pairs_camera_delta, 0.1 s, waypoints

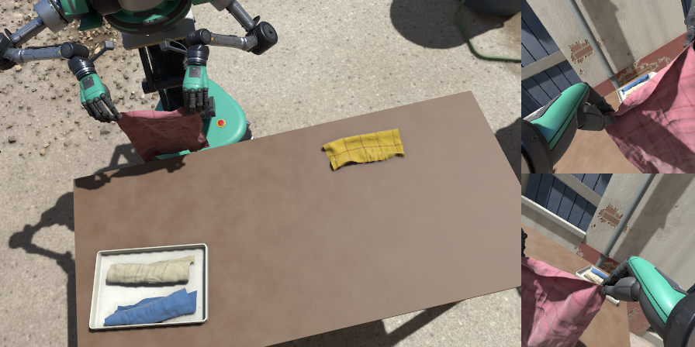R -439 -176 1286, 40 73 55, 23 51 -83, 0, tips 15 42 126, 22 53 126, 4 47 126, -13 47 122, -28 49 109. L -222 -200 1331, -10 83 55, -4 -56 83, 0, tips 15 -38 126, 20 -52 126, 4 -51 126, -13 -46 122, -27 -49 109. Base. Camera 2154, -7 -42 -91

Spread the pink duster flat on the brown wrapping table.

R: position x=+6 y=+29 z=-6 rotation rx=-0.1 ry=-0.2 rz=-0.2 grip=+1 thumb thumb_x=+2 thumb_y=+19 thumb_z=-7 index index_x=-1 index_y=-9 index_z=-3 middle middle_x=+1 middle_y=-4 middle_z=-2 ring ring_x=+0 ring_y=+1 ring_z=+0 little little_x=+0 little_y=+0 little_z=+0 | L: position x=+6 y=+28 z=-4 rotation rx=+0.1 ry=+0.4 rz=-0.3 thumb thumb_x=+1 thumb_y=-19 thumb_z=-7 index index_x=-1 index_y=+11 index_z=-4 middle middle_x=+0 middle_y=+4 middle_z=-2 little little_x=+0 little_y=+0 little_z=+0 | base forward=+0 left=+0 turn_left=+0.0
